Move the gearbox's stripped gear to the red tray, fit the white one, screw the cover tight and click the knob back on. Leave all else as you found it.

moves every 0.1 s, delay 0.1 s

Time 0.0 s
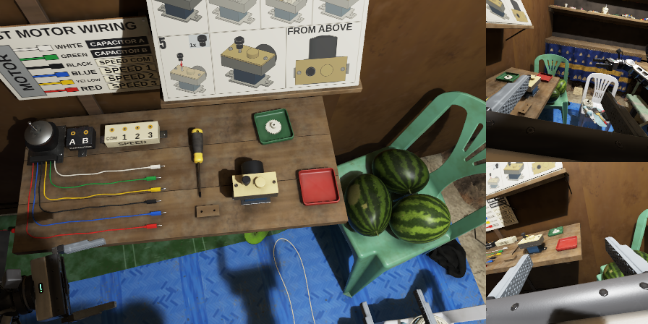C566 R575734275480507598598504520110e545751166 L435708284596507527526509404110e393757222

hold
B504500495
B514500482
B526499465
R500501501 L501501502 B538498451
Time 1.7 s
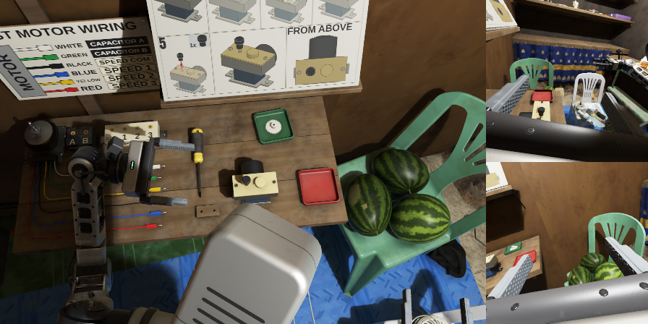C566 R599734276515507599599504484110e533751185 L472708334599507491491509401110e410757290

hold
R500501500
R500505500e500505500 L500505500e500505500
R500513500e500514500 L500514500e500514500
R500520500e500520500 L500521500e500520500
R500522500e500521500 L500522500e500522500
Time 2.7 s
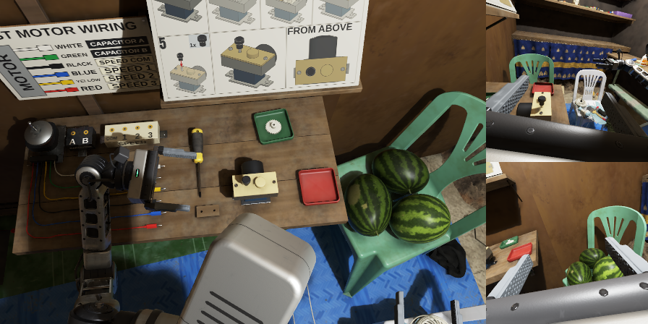C566 R600745276516507599599504484110e533762185 L472720334599507491491509401110e410769290

hold
hold
hold
R511497513502504491460 L500500500
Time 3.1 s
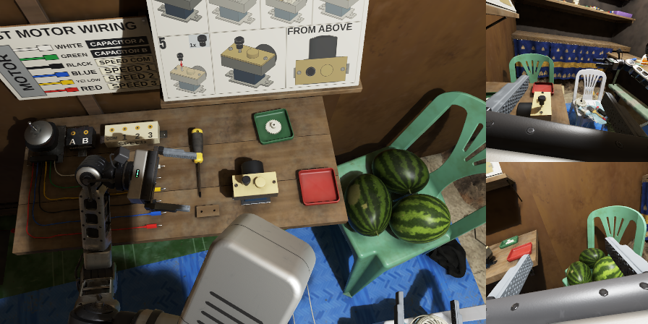C566 R599745276515507599599504484110e533762185 L472720334599507491491509401110e410769291

R522491528504509480460
R525484540505512473460
R522478546506514470474
R513470547507515469500
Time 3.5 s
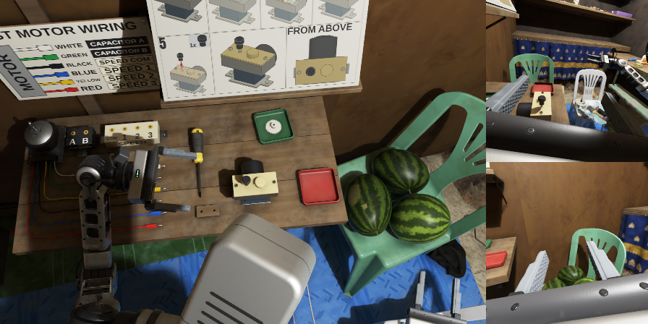C566 R608740289529494596592475471045e538769194 L472719334599507491491509401110e410769290

R503462543507515468500e505520551
R493457537508515468500e500515549
R488455532509515469500
R483454527510516470500
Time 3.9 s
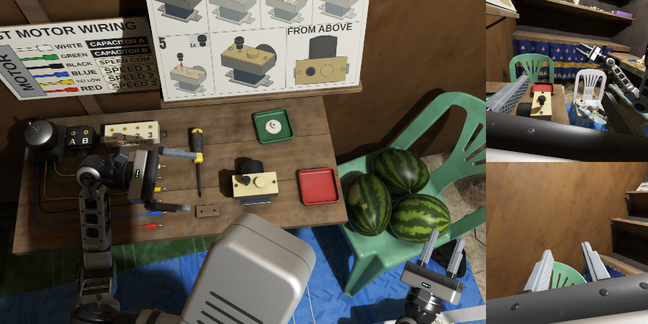C566 R609723307540467585563442448044e542778215 L472720334599507491491509401110e410768290

R479454523511516470500
R474454517512516470500
R470454512513516471500
R463450506514515472500
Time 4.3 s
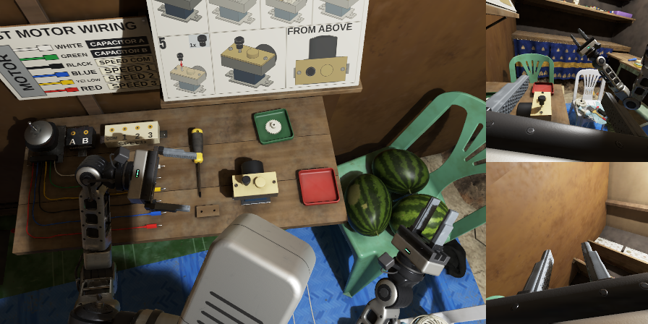C566 R599703316537436567518434427044e549779226 L472719334599507491491509401110e410769290

R457447501515515472500
R454447497515515472500
R454450494515515471500
R452456491516515472500
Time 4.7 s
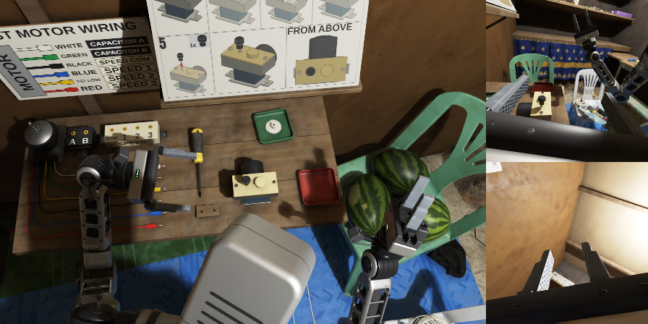C566 R580680316517411543474454415044e561777237 L472720334599507491491509401110e410769290

R451463490517514473500
R449473489518514473500
R448482488520514474500
R448491487521513475500e520481522
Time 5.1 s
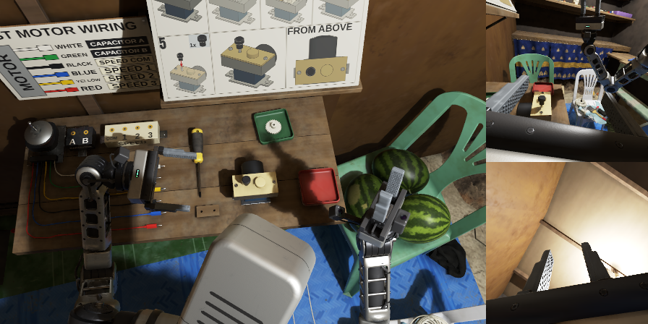C566 R558666312485403518443494418044e574770250 L472720334599507491491509401110e410769290

R448499487522512475500e518481520
R447505486522512475500e517480519
R447510486523511475500e516480519
R447512487523511475500
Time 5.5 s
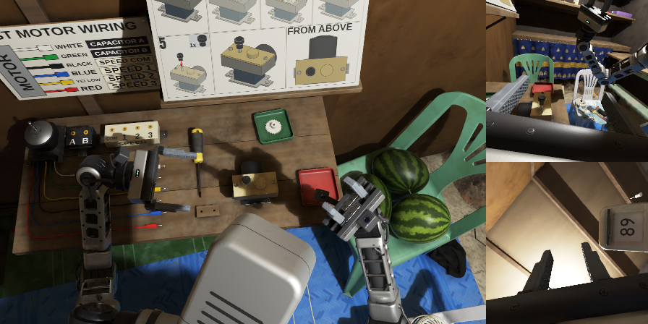C566 R534666306450414492436543436044e581762259 L472720334599507491491509401110e410768290

R448513488523511476500
R449514489523511476500
R451516491523511475500
R457518494523511475500
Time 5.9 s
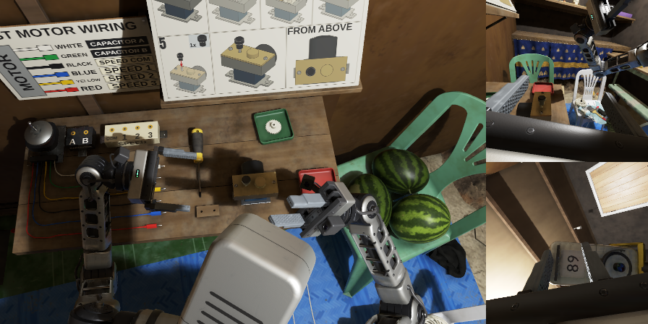C566 R511672301421444477451581468044e587752268 L472720334599507491491509401110e410769290

R464520498523510475500
R472522503523509475500
R480524509523509474500
R489527514522508473500
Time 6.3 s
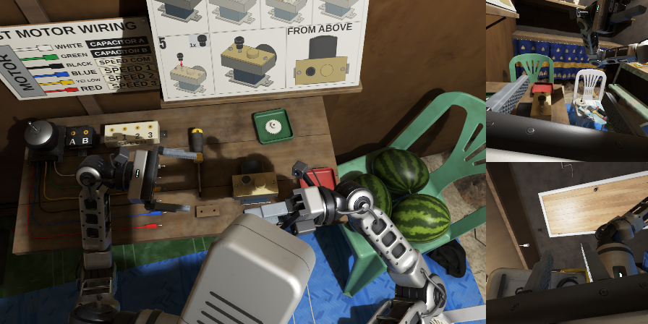C566 R497682301404486477485599506044e593736276 L472720334599507491491509401110e410769290

R497530518522507473500
R504532522522507473500
R509532525521506472500
R511532526521506472500
